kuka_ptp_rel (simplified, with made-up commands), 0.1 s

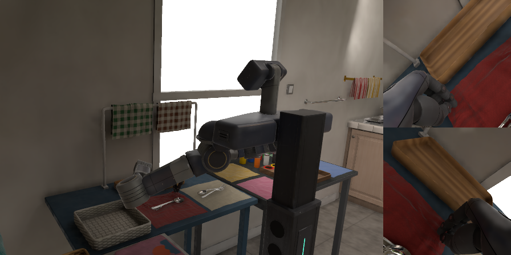R joints 11 66 -92 79 30 -67 68, 551 38 33, 3 -1 -100, 98 18 3, 0, tips 15 45 123, 24 51 126, 5 49 125, -10 42 57, -22 41 52. L joints 64 67 -98 91 49 -46 28, 553 267 32, 4 -1 -100, -98 17 -4, 0, tips 16 -53 120, 25 -50 125, 5 -47 123, -10 -41 55, -22 -42 50. Torso joints 564. Base. Camera -689 894 706, 78 -59 -22, -59 -80 4

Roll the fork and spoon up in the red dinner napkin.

R: SET_thumb({thumb_x 0.9, thumb_y 1.0, thumb_z -0.4})
R: SET_ring({ring_x -0.2, ring_y -0.9, ring_z 2.2})
R: SET_little({little_x 0.3, little_y -0.3, little_z 1.7})
L: SET_ring({ring_x 0.0, ring_y 0.8, ring_z 1.6})
L: SET_little({little_x -0.1, little_y 0.7, little_z 1.6})
